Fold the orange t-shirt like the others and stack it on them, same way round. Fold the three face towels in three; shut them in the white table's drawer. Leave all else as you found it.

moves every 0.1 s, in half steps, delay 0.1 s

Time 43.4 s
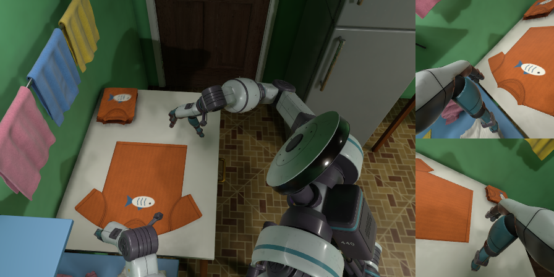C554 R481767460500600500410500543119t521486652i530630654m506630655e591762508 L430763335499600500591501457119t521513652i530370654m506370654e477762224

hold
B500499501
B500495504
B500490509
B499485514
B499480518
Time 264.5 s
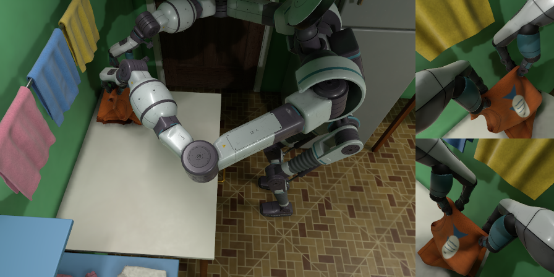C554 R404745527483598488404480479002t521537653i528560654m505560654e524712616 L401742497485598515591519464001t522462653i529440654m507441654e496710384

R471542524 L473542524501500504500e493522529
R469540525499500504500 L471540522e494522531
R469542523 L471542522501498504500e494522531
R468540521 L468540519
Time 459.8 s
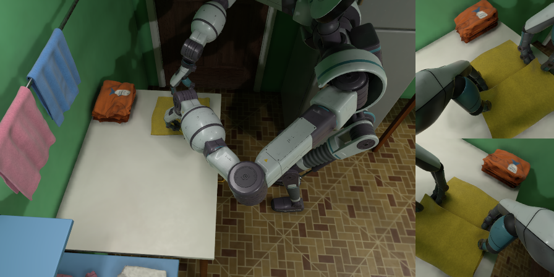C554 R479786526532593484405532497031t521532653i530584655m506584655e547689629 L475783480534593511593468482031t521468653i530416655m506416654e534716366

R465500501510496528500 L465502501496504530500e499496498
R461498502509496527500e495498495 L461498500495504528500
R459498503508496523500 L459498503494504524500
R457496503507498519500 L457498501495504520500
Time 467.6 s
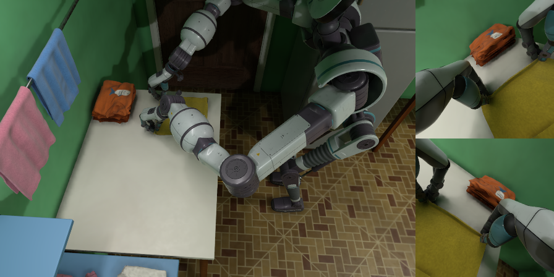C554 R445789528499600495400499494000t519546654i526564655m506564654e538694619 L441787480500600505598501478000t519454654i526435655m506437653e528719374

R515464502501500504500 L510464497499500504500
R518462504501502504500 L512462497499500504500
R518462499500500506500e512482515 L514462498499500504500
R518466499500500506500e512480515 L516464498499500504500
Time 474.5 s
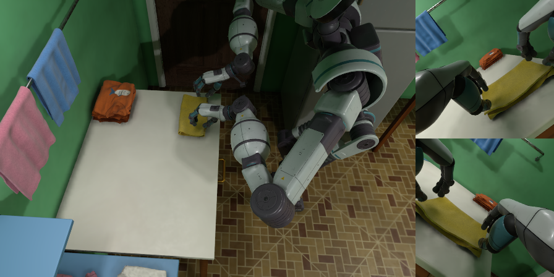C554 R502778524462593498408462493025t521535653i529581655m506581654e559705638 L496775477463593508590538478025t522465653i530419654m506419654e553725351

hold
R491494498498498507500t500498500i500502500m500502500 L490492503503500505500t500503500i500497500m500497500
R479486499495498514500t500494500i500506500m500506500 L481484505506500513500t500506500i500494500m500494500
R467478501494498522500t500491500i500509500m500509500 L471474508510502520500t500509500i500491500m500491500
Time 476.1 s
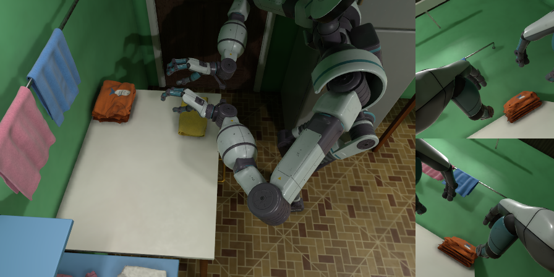C554 R466749525411545492455411493062t521517653i530599655m506599654e557709636 L463745482414545523543589486062t522483653i530401654m506401655e551731355

R435454505503500536500e475504476 L433454505503500536500
R438458506503500534500e475504476 L435458505503500534500
R441462505502500531500e475504476 L439464506502500531500
R452470505502500524500e478502479 L451472503502500524500
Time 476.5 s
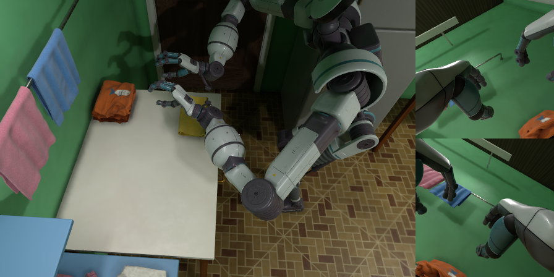C554 R451738526402519492482402491062t521517653i530599655m506599654e551710630 L447734484405519523517598488062t522483653i530401654m506401655e545733362

R463478502503500518500 L463478502503500518500
R482488503501500510500 L482488501501500510500
R494494502
hold
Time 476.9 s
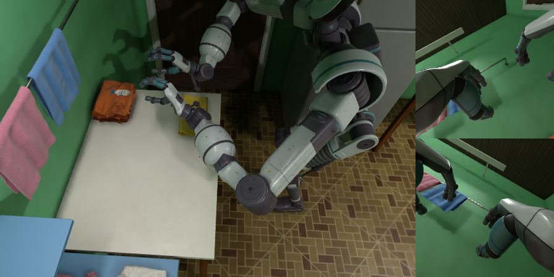C554 R444734527401508492493401490062t521517653i530599655m506599654e549710628 L440730484403509524506599489062t522483653i530401654m506401655e543734365

hold
hold
B500502500
B500506500
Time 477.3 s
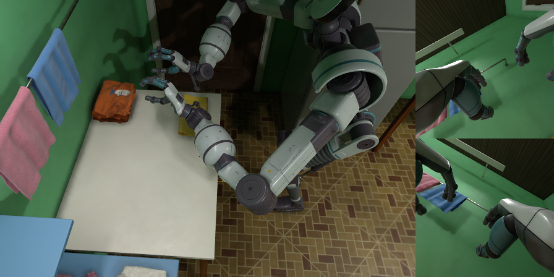C554 R444733527401508492493401490062t521517653i530599655m506599654e549710627 L441730484403509524506599489062t522483653i530401654m506401655e543734365

B500512500
B500516500
B500521500
B500524500
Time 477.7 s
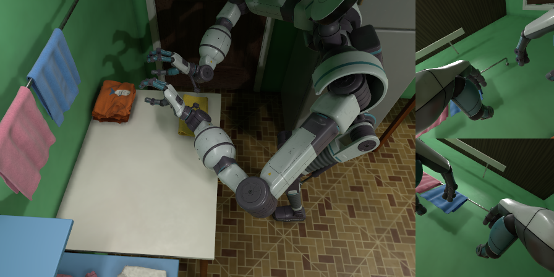C554 R444733521401508492493401490062t521517653i530599655m506599654e548710621 L440729479403509523506599489062t522483653i530401654m506401655e542734358

B500528499
B500531499
B500534499
B500536500
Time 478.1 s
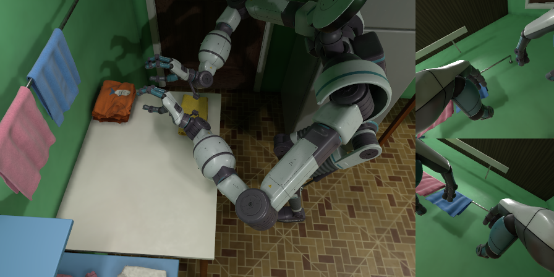C554 R443733512401508492493401490062t521517653i530599655m506599654e548710612 L439729469403509524506599489062t522483653i530401654m506401655e541734350

B500537500
B500538500
B500539499
B500539499
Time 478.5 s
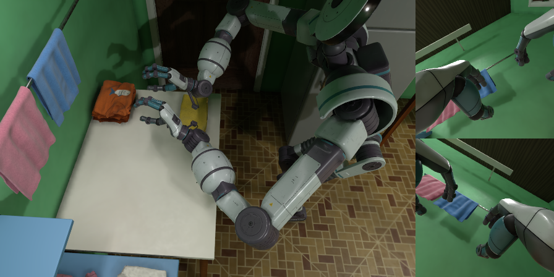C554 R442733496401508492493401490062t521517653i530599655m506599654e547710597 L438730454403509524506599489062t522483653i530401654m506401655e540734334

B500539499
B500537500
B500535500
B500532500
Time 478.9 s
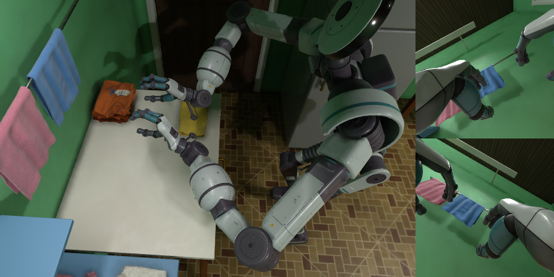C554 R441733478401508493493401490062t521517653i530599655m506599654e545710577 L437730436403509524506599489062t522483653i530401654m506401655e538734315

B500530499
B500526499
B500522500
B500518500
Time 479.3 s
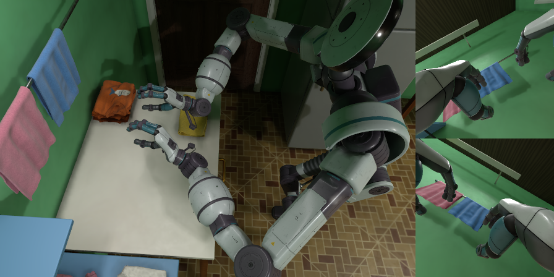C554 R440733468401508493493401490062t521517653i530599655m506599654e545710569 L436730425403509524506599489062t522483653i530401654m506401655e537734306

B500514500
B500510500
hold
hold
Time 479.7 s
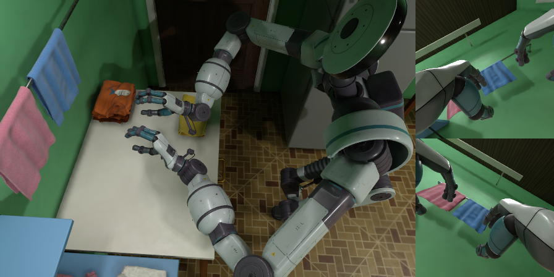C554 R439733461401508493493401490062t521517653i530599655m506599654e544710562 L435730419403509524506599489062t522483653i530401654m506401655e537734299

hold
hold
hold
hold
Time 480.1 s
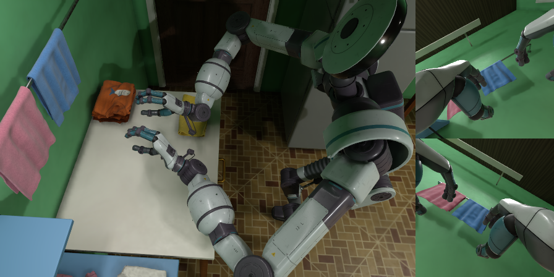C554 R439734462401508493493401490062t521517653i530599655m506599654e544710562 L435729420403509524506599489062t522483653i530401654m506401655e537734299

R487496499502500506500 L487496497502500506500
R473490501501500512500 L472492497501500512500
R456486499501500518500 L456488497501500518500
R446484500502500522500e468506465 L445484496502500522500e475500530
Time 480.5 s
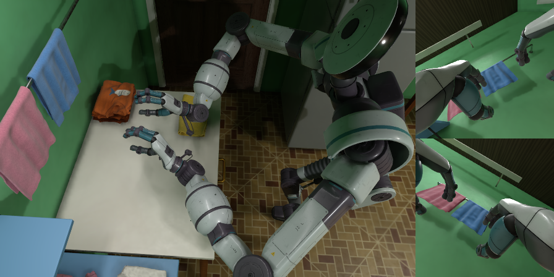C554 R437732461400504493497401489062t521517653i530599655m506599654e543711561 L433728419403504524502599489062t522483653i530401654m506401655e536735301

R438480500503500526500e461504456 L437480496503500528500e467498540
R434476501502500531500e459508449 L433476497504500530500e461500550
R433474503502500532500e460512442 L433474503504500532500e458502561
R433474505502500532500e459512440 L431476506502500532500e456500568
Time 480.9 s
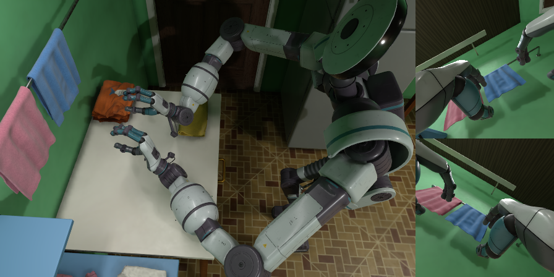C554 R423727461402482492519402488062t521517653i530599655m506599654e533713549 L418723418405482524480598492062t522483653i530401654m506401655e527735312

R436474507502500531500e461510438 L436474507502500531500e456496570
R443478505503502526500 L441478505503498526500e460496569
R455478504502502522500 L453478504502498522500
R468484502500500516500 L468486502502500516500
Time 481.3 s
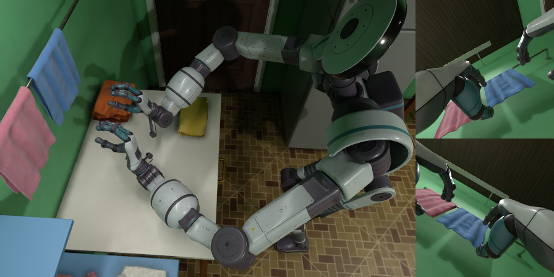C554 R410721463408462492539409486062t521517653i530599655m506599654e526715536 L406717419411462524459591493062t522483653i530401654m506401655e518734326

R482492503500500508500 L484492500502500508500
hold
L500498500500498500500
R502498499
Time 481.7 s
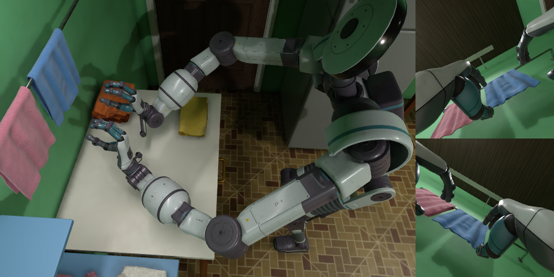C554 R407719463410457491544411486062t521517653i530599655m506599654e524716533 L403715420413457524454589494062t522483653i530401654m506401655e517734329

hold
hold
hold
R499500502 L498500501
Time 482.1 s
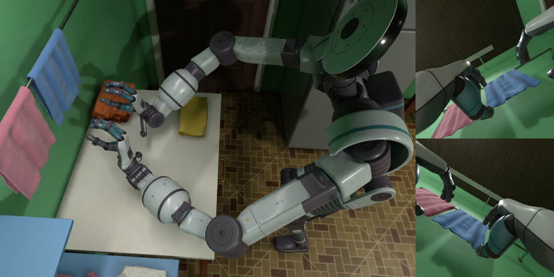C554 R407719463410457492544411486062t521517653i530599655m506599654e524716533 L402715420413457523454589494062t522483653i530401654m506401655e517734330

hold
hold
hold
R494498500 L496498499
R486492502501500502500 L488494501501500502500
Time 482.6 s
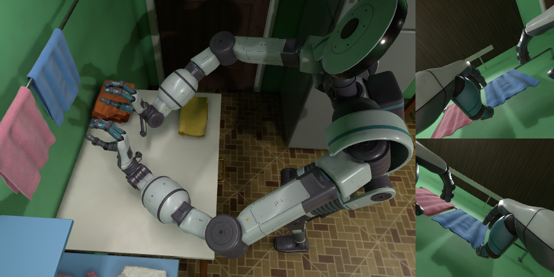C554 R406719463410457492544411486062t521517653i530599655m506599654e524716533 L402715420413457523454589494062t522483653i530401654m506401655e517734330

R478488502 L480488503
R472486503499500504500 L474486505501500502500
R468484504 L470484504499500504500
R464484503501502504500 L468482502
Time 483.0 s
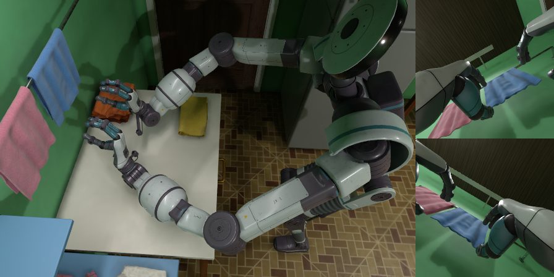C554 R401716464411455491546412486062t521517653i530599655m506599654e522716528 L398712420414455523453588494062t522483653i530401654m506401655e514732335

R462482506 L468480502501500504500
R463482502499500502500 L468482504
R464482503499500502500 L468484502501500502500
R465484501 L466482503
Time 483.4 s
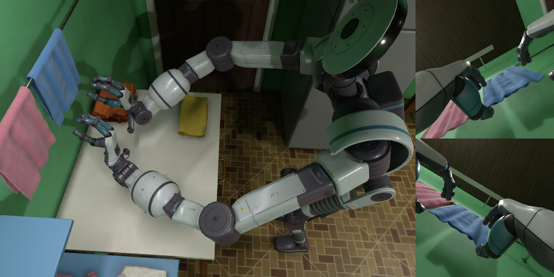C554 R393713464412453492548414486062t521517653i530599655m506599654e519716520 L391709421415453523450587494062t522483653i530401654m506401655e511730342

R464486503501502502500 L465484501501498502500
R464486503 L466486505
R462488504501500502500 L464488503501500502500
R462486504 L466484503
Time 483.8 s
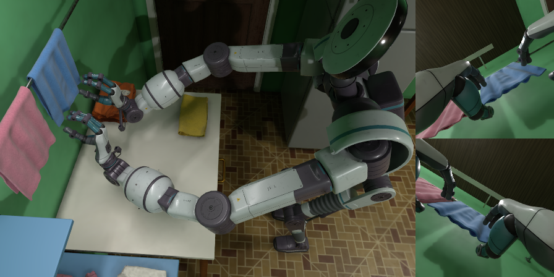C554 R387710465413451492549414485062t521517653i530599655m506599654e516717514 L385706421416451523449586494062t522483653i530401654m506401655e508728348

R469484502 L470480504
R478478502498502501500 L478478502500498500500
R488478501 L488476501
R496482499 L496480499
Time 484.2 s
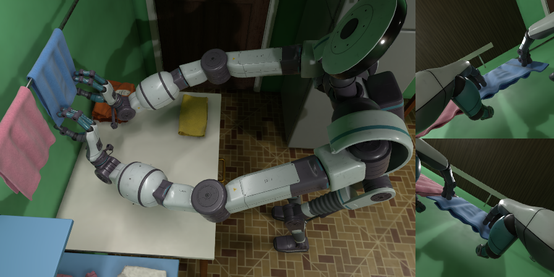C554 R380706466414450491550415485062t521517653i530599655m506599654e514717504 L378702422416450523448585494062t522483653i530401654m506401655e506725356

R500490500 L499488498
R500496500 L500496500
hold
hold
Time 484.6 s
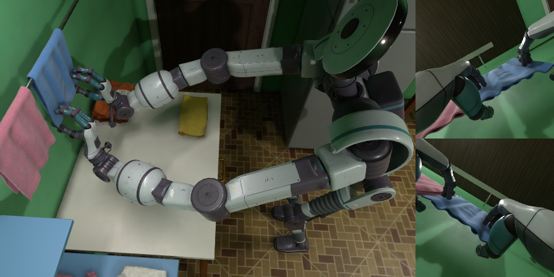C554 R379704466413450492550415485062t521517653i530599655m506599654e513716504 L378699422416451523448585494062t522483653i530401654m506401655e505724356

hold
hold
hold
hold
